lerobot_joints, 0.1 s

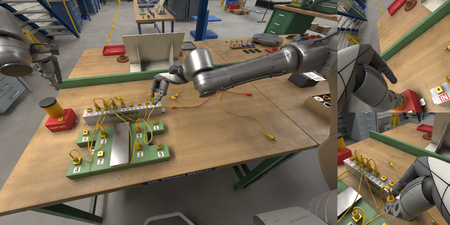R joints 90 63 -93 128 56 -31 92, 565 -15 173, -21 47 -86, 91 41 0, 2, tips 16 37 134, 17 62 137, 7 48 67, -11 47 60. L joints 89 83 -80 125 66 -79 73, 626 341 247, -3 14 -99, -98 -18 0, 13, tips 15 -30 134, 17 -71 135, 7 -47 80, -11 -43 71. Torso joints 686. Base. Head -9 46. Camera 135 -11 536, 69 -11 -72, -15 -99 0
{"right_j1.pos": 89.6, "right_j2.pos": 63.2, "right_j3.pos": -92.7, "right_j4.pos": 128.3, "right_j5.pos": 56.0, "right_j6.pos": -31.2, "right_j7.pos": 91.8, "right_grip.pos": 2, "right_thumb_x.pos": 16.3, "right_thumb_y.pos": 37.2, "right_thumb_z.pos": 134.3, "right_index_x.pos": 17.2, "right_index_y.pos": 62.0, "right_index_z.pos": 136.6, "right_middle_x.pos": 7.4, "right_middle_y.pos": 48.4, "right_middle_z.pos": 67.5, "right_ring_x.pos": -10.8, "right_ring_y.pos": 46.9, "right_ring_z.pos": 60.3, "left_j1.pos": 89.0, "left_j2.pos": 83.0, "left_j3.pos": -79.6, "left_j4.pos": 124.9, "left_j5.pos": 65.7, "left_j6.pos": -78.6, "left_j7.pos": 73.2, "left_grip.pos": 12, "left_thumb_x.pos": 15.2, "left_thumb_y.pos": -30.0, "left_thumb_z.pos": 134.2, "left_index_x.pos": 16.5, "left_index_y.pos": -71.0, "left_index_z.pos": 135.3, "left_middle_x.pos": 6.8, "left_middle_y.pos": -47.1, "left_middle_z.pos": 80.1, "left_ring_x.pos": -10.7, "left_ring_y.pos": -43.2, "left_ring_z.pos": 71.0, "t1.pos": 685.9, "forward.pos": 0.0, "left.pos": 0.0, "turn_left.pos": 0.0, "pan.pos": -8.7, "tilt.pos": 45.9}

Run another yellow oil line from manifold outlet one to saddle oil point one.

{"right_j1.pos": 83.1, "right_j2.pos": 61.0, "right_j3.pos": -92.1, "right_j4.pos": 127.2, "right_j5.pos": 47.7, "right_j6.pos": -31.6, "right_j7.pos": 94.5, "right_grip.pos": 0, "right_thumb_x.pos": 23.4, "right_thumb_y.pos": 51.5, "right_thumb_z.pos": 130.2, "right_index_x.pos": 19.4, "right_index_y.pos": 46.2, "right_index_z.pos": 131.3, "right_middle_x.pos": 7.4, "right_middle_y.pos": 48.3, "right_middle_z.pos": 67.5, "right_ring_x.pos": -10.8, "right_ring_y.pos": 47.0, "right_ring_z.pos": 60.0, "left_j1.pos": 90.8, "left_j2.pos": 81.1, "left_j3.pos": -81.5, "left_j4.pos": 125.0, "left_j5.pos": 63.5, "left_j6.pos": -84.6, "left_j7.pos": 71.4, "left_grip.pos": 12, "left_thumb_x.pos": 15.6, "left_thumb_y.pos": -29.7, "left_thumb_z.pos": 134.3, "left_index_x.pos": 16.1, "left_index_y.pos": -71.1, "left_index_z.pos": 134.8, "left_middle_x.pos": 6.5, "left_middle_y.pos": -47.4, "left_middle_z.pos": 79.9, "left_ring_x.pos": -10.7, "left_ring_y.pos": -42.5, "left_ring_z.pos": 71.0, "t1.pos": 686.7, "forward.pos": 0.0, "left.pos": 0.2, "turn_left.pos": 0.0, "pan.pos": -8.7, "tilt.pos": 45.9}
